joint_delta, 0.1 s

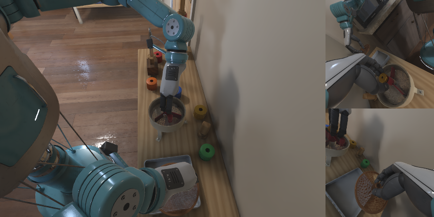R joints 91 36 -87 100 -122 61 -135, 575 -102 153, -1 0 -100, 90 43 -1, 14, tips 15 32 124, 23 60 125, 6 61 124. L joints 97 40 -97 81 121 -60 -61, 537 151 137, 0 1 -100, 3 100 1, 33, tips 15 -22 124, 23 -71 126, 6 -70 125. Torso joints 255. Base. Camera 562 -191 586, -7 58 -81, 99 11 -1

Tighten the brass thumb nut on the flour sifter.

R501500500500500501500486t500508498i499495498m500496498 L568554400634386680815499t500499500i500499500m500500500 B500500500
